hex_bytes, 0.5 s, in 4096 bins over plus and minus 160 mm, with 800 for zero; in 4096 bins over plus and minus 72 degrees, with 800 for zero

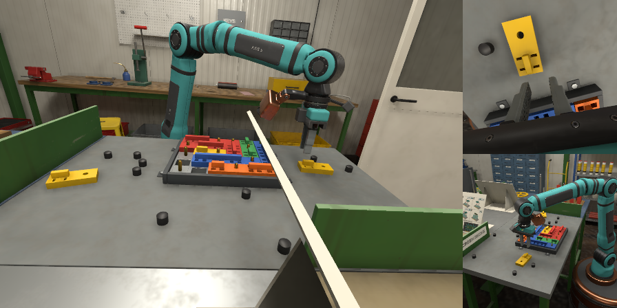R 240 221 605, -1 100 -1, -5 -1 -100, 29. Camera 303, 3 39 92, 100 -7 0

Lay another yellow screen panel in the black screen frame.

8717C18868008007FFBB9
